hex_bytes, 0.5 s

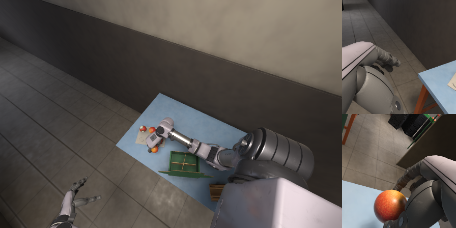R -118 836 245, -10 99 -6, -79 -12 -60, 32, tips 14 13 124, 23 76 125, 5 45 63, -12 42 56, -28 40 51. L -378 682 5, 37 81 46, 79 -1 -61, 96, tips 15 12 123, 26 -105 124, 5 -106 125, -16 -106 122, -40 -102 103. Base. Head -60 58. Camera 980, 0 85 53, 100 0 0

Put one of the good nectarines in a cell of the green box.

C5F4737217416499BDD158008008008008008008008008007FE8107F4800800800800800800800800800000800800800800800800800800800800800800800800800800800800800800
